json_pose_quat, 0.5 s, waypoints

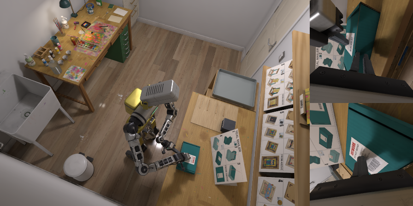R 524 -56 879, 42 51 -76, -47 -59 -65, 0. L 425 -55 849, 91 9 -41, -40 -5 -91, 12. Base. Camera 418 -595 2499, -23 44 -86, 83 55 6
{"right": {"position": [0.524, -0.056, 0.879], "rotation": [0.328, -0.884, 0.309, -0.121], "gripper": 0.000}, "left": {"position": [0.425, -0.055, 0.849], "rotation": [0.404, -0.624, 0.560, -0.367], "gripper": 0.012}, "base": [0.000, 0.000, 0.000]}

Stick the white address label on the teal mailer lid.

{"right": {"position": [0.481, -0.068, 0.874], "rotation": [0.323, -0.886, 0.311, -0.113]}, "left": {"position": [0.427, -0.055, 0.848], "rotation": [0.404, -0.624, 0.559, -0.365]}}
